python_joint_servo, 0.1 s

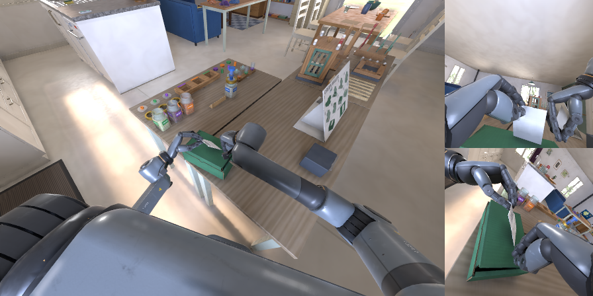R joints 39 23 -62 109 26 -70 34, 480 113 953, 1 0 -100, 68 73 0, 0, tips 15 42 122, 24 52 125, 6 52 125, -13 51 121. L joints -26 20 -2 103 -33 38 97, 469 236 994, 55 -79 -26, -70 -28 -65, 0, tips 17 -41 123, 24 -55 124, 6 -53 125, -13 -49 121. Torso joints 737. Base. Head 18 54. Camera 120 22 1482, 56 18 -81, 30 -95 0
right.servo_j([0.687, 0.394, -1.078, 1.903, 0.452, -1.223, 0.585])
right.gripper.move(0.000)
right.move_thumb(0.015, 0.042, 0.122)
right.move_index(0.024, 0.052, 0.125)
right.move_middle(0.006, 0.052, 0.125)
right.move_ring(-0.013, 0.051, 0.121)
left.servo_j([-0.455, 0.347, -0.043, 1.797, -0.568, 0.660, 1.696])
left.gripper.move(0.000)
left.move_thumb(0.017, -0.041, 0.123)
left.move_index(0.024, -0.055, 0.124)
left.move_middle(0.006, -0.053, 0.125)
left.move_ring(-0.013, -0.049, 0.121)
torso.move(0.737)
base.move(0.000, 0.000, 0.000)
head.move(0.308, 0.937)

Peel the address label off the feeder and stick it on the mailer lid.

right.servo_j([0.674, 0.370, -1.133, 1.933, 0.396, -1.244, 0.640])
right.move_thumb(0.016, 0.043, 0.121)
right.move_index(0.024, 0.050, 0.124)
right.move_middle(0.006, 0.051, 0.124)
left.servo_j([-0.439, 0.350, -0.045, 1.787, -0.566, 0.654, 1.698])
left.move_thumb(0.018, -0.047, 0.121)
left.move_index(0.024, -0.051, 0.123)
left.move_middle(0.006, -0.050, 0.123)
left.move_ring(-0.013, -0.048, 0.120)
